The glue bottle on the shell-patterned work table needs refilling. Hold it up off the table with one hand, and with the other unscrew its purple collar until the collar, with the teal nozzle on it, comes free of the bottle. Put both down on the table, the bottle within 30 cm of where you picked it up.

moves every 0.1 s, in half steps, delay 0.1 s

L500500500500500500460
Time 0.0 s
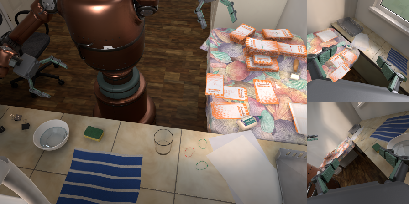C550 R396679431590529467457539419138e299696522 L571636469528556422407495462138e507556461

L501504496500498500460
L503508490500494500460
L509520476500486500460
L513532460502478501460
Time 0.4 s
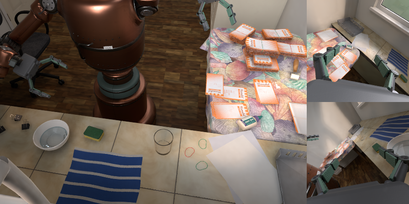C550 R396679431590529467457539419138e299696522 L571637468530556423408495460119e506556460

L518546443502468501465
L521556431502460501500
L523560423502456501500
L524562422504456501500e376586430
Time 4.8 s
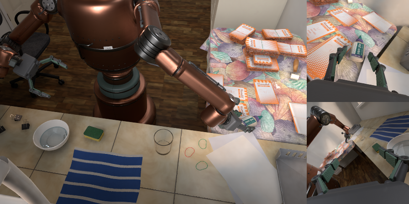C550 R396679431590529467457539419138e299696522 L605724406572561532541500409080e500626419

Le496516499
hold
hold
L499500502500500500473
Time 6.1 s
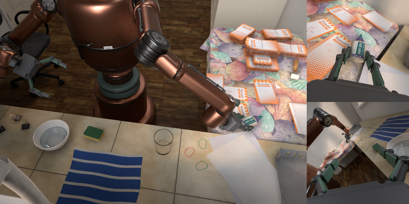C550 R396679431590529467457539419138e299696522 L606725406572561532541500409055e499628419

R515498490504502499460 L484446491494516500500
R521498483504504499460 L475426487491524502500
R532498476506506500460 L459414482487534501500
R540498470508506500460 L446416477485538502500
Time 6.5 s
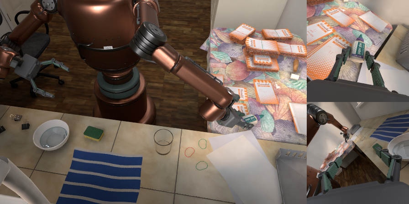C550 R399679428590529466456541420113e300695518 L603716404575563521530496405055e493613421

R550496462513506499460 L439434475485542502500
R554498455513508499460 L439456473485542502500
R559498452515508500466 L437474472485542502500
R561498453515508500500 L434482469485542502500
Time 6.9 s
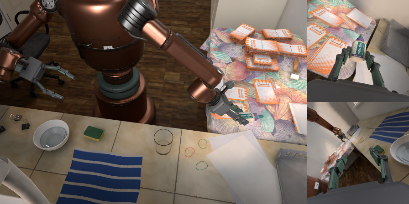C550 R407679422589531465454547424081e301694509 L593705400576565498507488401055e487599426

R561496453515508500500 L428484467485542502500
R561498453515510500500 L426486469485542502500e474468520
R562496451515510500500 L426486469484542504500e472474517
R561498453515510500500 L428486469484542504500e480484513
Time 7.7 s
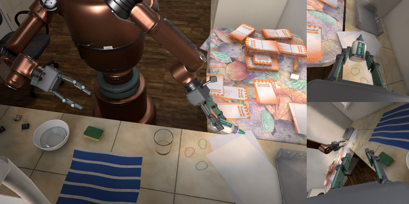C550 R429679404585537463448559439056e313688482 L567700389559561447457468415055e477588432

R559498452515510500500 L428486469484542504500e490508497
R561498453515508500500 L428486467482542503500e476530489
R561498453515508500500 L426486469483542501500e457554484
R561498453515508500500 L426486469483544501500e443570480
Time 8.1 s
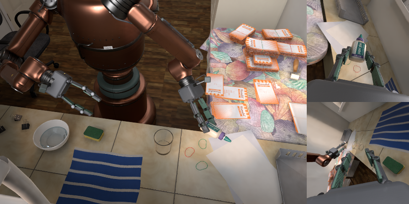C550 R441678394583541462445566449056e325684468 L552697383539555426436458436055e472592431

R561496453513510499500 L424486468485544502500e441580481
R561496453513510499500 L425486471482542503500e443586482
R561498453513510499500 L424486468483542501500e452592487
R562496451515510500500 L423486470483544501500e468578487
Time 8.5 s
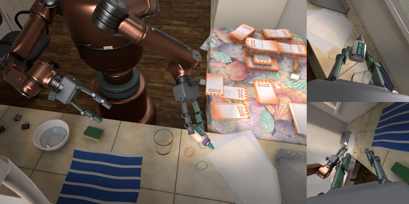C550 R451678386582543462443569456056e333681461 L540695378519548415424453456055e464603429

R561500453515510500500 L423486470483544501500e493556488
R562494451513508499500 L426484469482544503500e508538488
R560498455513508499500 L427484471482542503500e518530488
R561498453515508500500 L426486469482542503500
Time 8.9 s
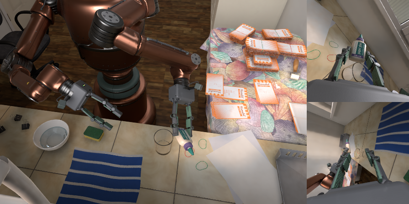C550 R464677376580547462441574467056e348675451 L525692372491538408416448486055e461615427

R559498454515510500500 L425484471482542503500
R558496456513510499500 L427486473483544501500
R553496459511508499500 L427484473483542501500
R546498463510506501500 L430486474483540501500
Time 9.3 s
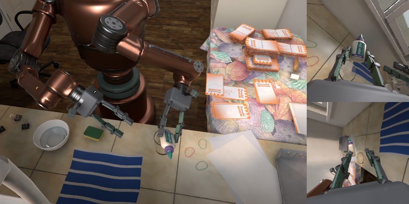C550 R473677368578550462440576476056e358671447 L513690368469530410416447511055e462618425

R537498473508506500500 L442488478485534502500
R529498479506506500500 L455490483489526503500
R518498486 L472492490493516502500
R511498491
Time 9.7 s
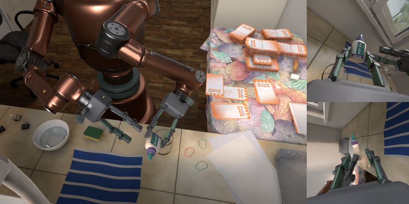C550 R480677362577552463439577482056e368666444 L502688363450521416422448534055e464622424

L494496500498504499500
hold
hold
hold
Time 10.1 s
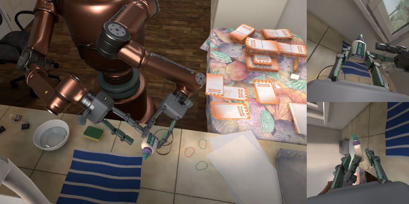C550 R482677361577552462439578483056e370665444 L499688363446520418423448538055e465623424

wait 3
R499498502
hold
hold
R504502499
R512508495
R526516489
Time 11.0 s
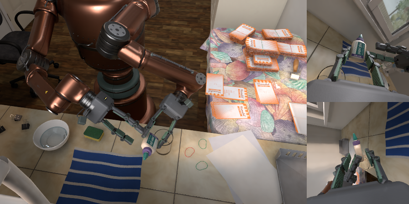C550 R482677361577552462439578483056e370665444 L500688363446520418423448538055e465623424

R538524484
R545528479
R545530479
R536524483
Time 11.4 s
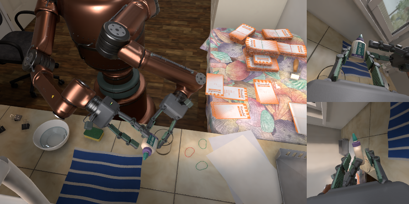C550 R488681358577552463439578483056e378665444 L500688363446520418423448537055e465623424

R524516488
R510508494
hold
R500500500
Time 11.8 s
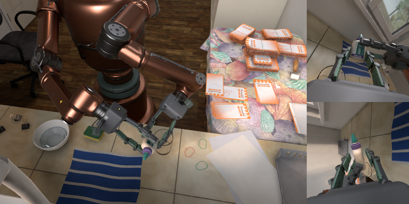C550 R493685355577552462439578483056e385665444 L500688363446520418423448537055e465623424

R500500500499500502473
hold
hold
hold
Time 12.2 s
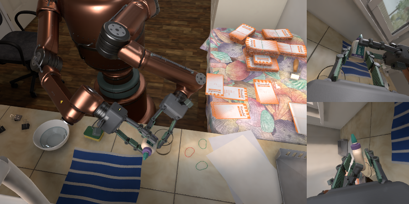C550 R493685355576552462439577483049e385664444 L500688363446520418423448538055e465623424

hold
hold
hold
hold
L500500500500500500521
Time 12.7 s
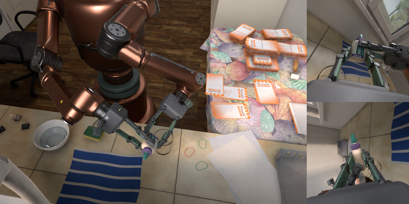C550 R493685355576553462439577483030e385664444 L500688363446520418423448538055e465623424

hold
hold
hold
hold
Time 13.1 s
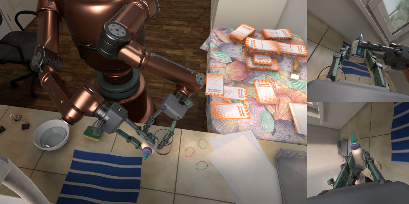C550 R493685355576553462439577483030e385664444 L500688363446520418423448538071e465623424

hold
L502496507
L508492515
L520482533
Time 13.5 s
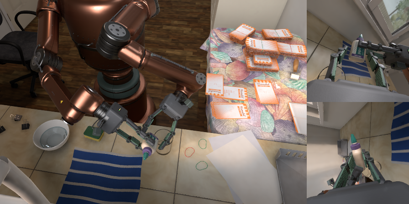C550 R493685355576553462439577483030e385664444 L500688363446520418423448537076e465623424

L533472553e533480495
R499498504498498499500 L535466568499502496500e551452496
R496498505494496500500 L526462572499504489500e551432502
R491498510489492501500 L510466561500508479500e524436509
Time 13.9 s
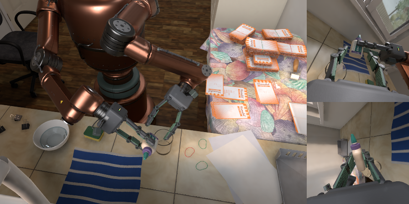C550 R493685355577552462439577482030e385665444 L506683372447521418422449538076e469619423

R486500515481488503500 L496474543498512468500e498448514
R480502521474482503500e466534509 L488484528499516460500e479462515
R478506527467478505500 L484488518497518458500e474462518
R475506528465474507500 L481490515497518458500e466468517
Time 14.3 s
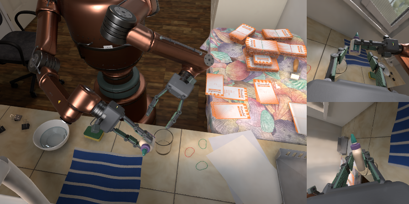C550 R490686359579549463439571465030e379670446 L505679380446532422416469545076e470607426

R474504528463474506500 L477488514497520458500e453478520
R475504530463474506500 L475488516497522458468
R475504530463474506500 L475488516499522460500e448488523
R475506530463474506500 L473490513499524460500e453478526
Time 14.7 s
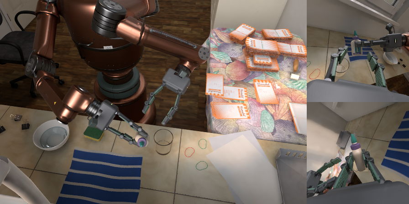C550 R486687363582545464443559443030e373675447 L501677383446543428417489555073e463604429

R473506530463472506500 L475488514498524462500
R475504530463472506500 L473488515498526462500
R475504530463474506500 L473488515498526462500
R475506528463474506500 L473490513498528462500
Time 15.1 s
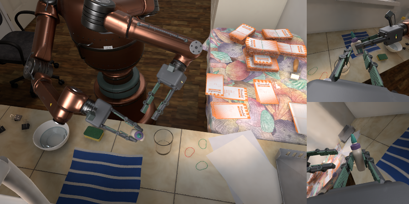C550 R481688369586541468452541422030e367681451 L497675385447555435426509567044e454602434

R475504530463474506500 L475488514498528464500e453496528
R475506530462474508500 L475488516500530465500e462484531
R473506530462474508500 L475488516499532466500e463488529
R475506530463474506500 L475490516499532466500e457504527
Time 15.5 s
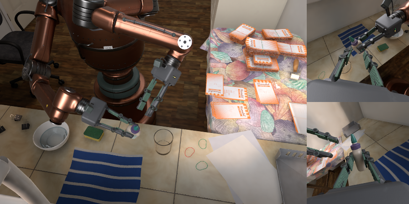C550 R477689374588538473464519409030e362686454 L492673388450566443444525579044e445602439

R473504530463472506500 L473488513498532468500
R475506530463472506500 L475488516500534469500
R475504530461474506500 L475488516502536469500e467496528
R475506530463474506493 L475490514502536471500e475484528
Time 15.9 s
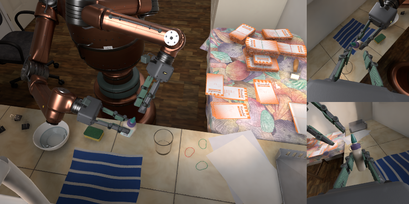C550 R472690380591536480482492402030e358690457 L487671391454577455471535589044e436604445

R475506530463474506500 L475488514501536473500e471488529
R478504525467478505500 L475488514501536475500e470502525
R483506522474482505500 L478490512502532478500e473502524
R488504513482488503500 L483492510501526482500e484492520
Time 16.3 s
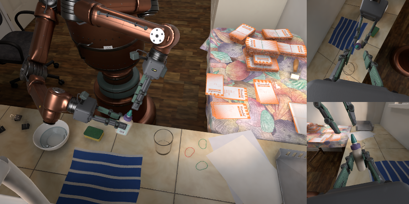C550 R468691385592536485495473404029e355692459 L483669393458583464494537593044e432602449

R493500509489492503500 L488492507501520488500e491480518
L494496507492534485500e495486511
R499498502 L497498503473564476500e499494504
L500500500458594465500
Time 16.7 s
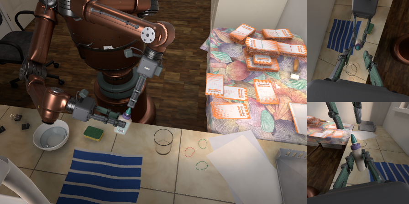C550 R467692386592537487500466406029e354693460 L481668394461587469522542588044e430600452

L500498500451610459500
L499500502449616459500e497510497
L499500502447616458500e503488503
L500500500447616458500e505484504
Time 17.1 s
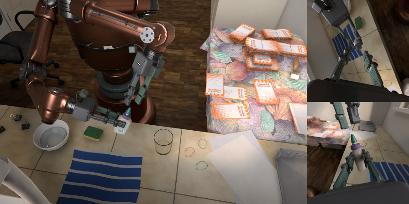C550 R467692386592537487500466406029e354692460 L481668394461587469575550544044e429602452

L501498502447616458500
L499498502448616456500e498506499
L500500500450614457500
L500498500450614457500
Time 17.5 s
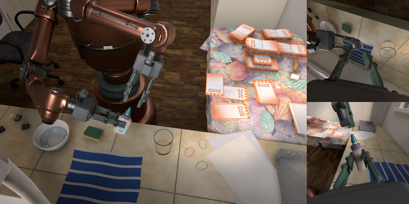C550 R467692386592537486500466406029e354692460 L481668394461587469587525458044e429601452

L499500502449616459500e501492502
L500500500447616458500e505480505
L500500500447616458500
L502498501456596465500e500500500
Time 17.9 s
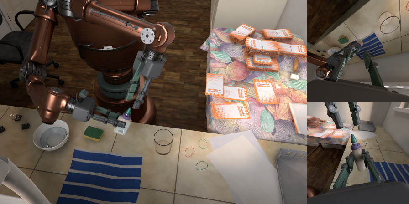C550 R467692386592537487500466406029e354693459 L481668394461587469546490412044e430600452

L499500502472562475500
L500500500487530488500
hold
R499498502
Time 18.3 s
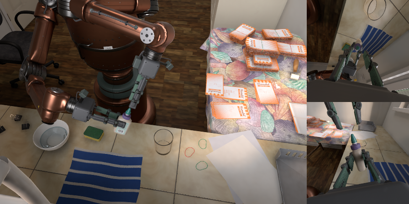C550 R467692386592537487500466406029e354693460 L481668394461587469509470405044e429601452

hold
hold
L496506499
L493516496
L486532490
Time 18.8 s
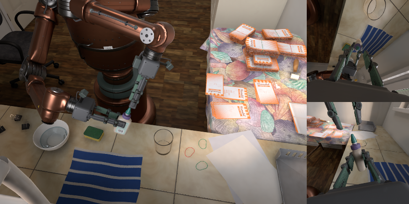C550 R467692386592537486500466406029e354693460 L481669394461587469509470405044e429601452

L480546484
L476554481
L476554483e493528496
L482544484
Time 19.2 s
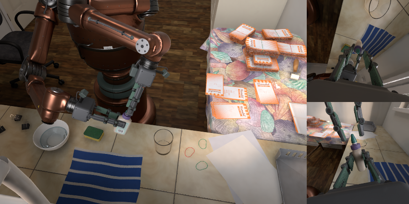C550 R467692386592537486500466406029e354693460 L477677391461587469508470405044e428606452

L486530490
L493516496
hold
hold
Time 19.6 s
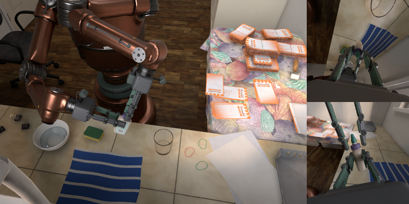C550 R467692386592537487500466406029e354693460 L475683389461587469509470405044e426609452

L500498500499502502478
hold
L500498500500500500500
hold
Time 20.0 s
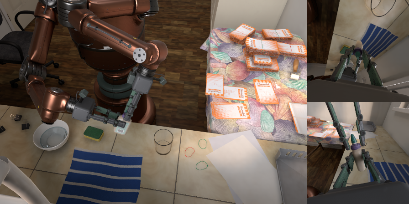C550 R467692386592537486500466406029e354693460 L475683389460587469508470405032e427609451

hold
hold
hold
hold
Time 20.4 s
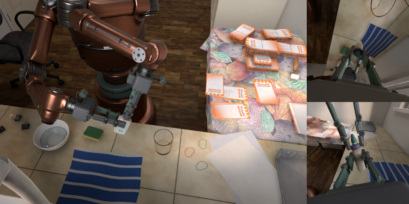C550 R467692386592537487500466406029e354693460 L475682389461587469508470405031e426609452

hold
hold
L500500500517462515500
L500500500534424528500e503482503
R500498500500500500500 L502498501546398538500
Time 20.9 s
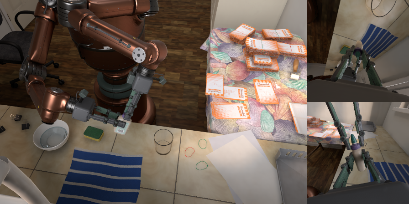C550 R467692386592537487500466406029e354693460 L475683389461587469514473405031e427609451

L501498502547392538500
L501500502549392539500e505478504
L500500500549390539500
L500498500549390539500
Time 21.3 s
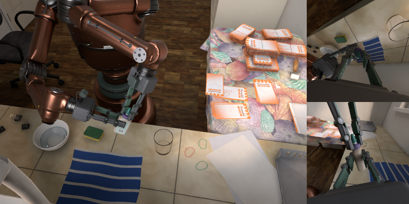C550 R467692386592537487500466406029e354693460 L475683389461587469577513438031e428604452

L502496501547392540500e510478501
L501498502547392540500
L502498501547392538500e510478503
L500500500549390539500
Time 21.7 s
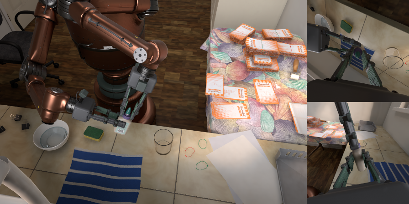C550 R467692386592537487500466406029e354692459 L475682389460586469591541497031e429601452

L500498500549390539500
R499498502 L502498501549390539500e510478503
L501498502549392539500
L502498501549392539500e502498499
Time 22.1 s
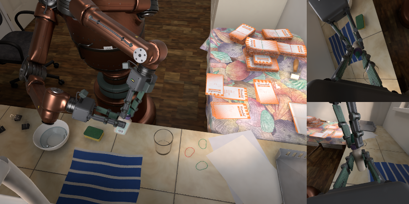C550 R467692386592537487500467406029e354693459 L475682389460587469557549565031e430598453

L502500501549392539500e492516498
L502500501549390539500
L501498502549390539500
L501498502547392538500
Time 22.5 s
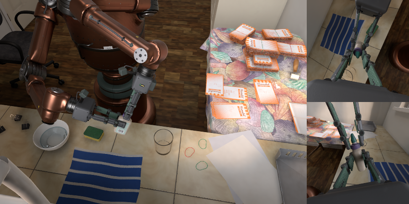C550 R467692386592537487500467406029e354692459 L475682389460586469490529595031e431599452

L501498502547392538500e507482504
L502500501549392539500e498502499
L502498501549390539500
L501498502549392539500
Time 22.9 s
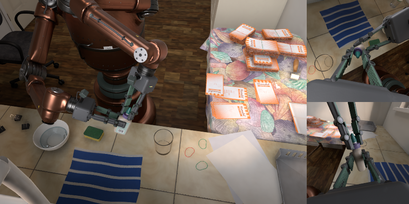C550 R467692386592538487500467406029e354692459 L475682389460586469423488563031e431598453

L499498502549392539500
L499500502549392539500
L502498501549390541500
L501498502549390541500
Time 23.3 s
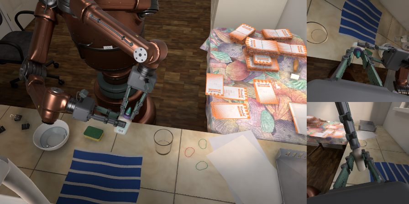C550 R467692386592537487500467406029e354692460 L475682389461587469410457494031e431596453

L501498502546398538510
L499498502532430526500
hold
L500498500505490504500
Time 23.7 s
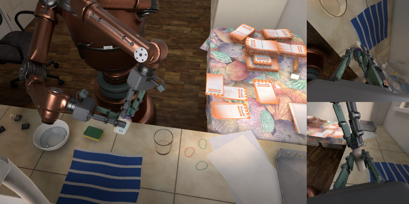C550 R467692386592537487500466406029e354692460 L475682390461587469437450441036e432595453

L500500500499504498500
L500500500483538487500e500500500
L499500502466576472500
L499498502454602464500
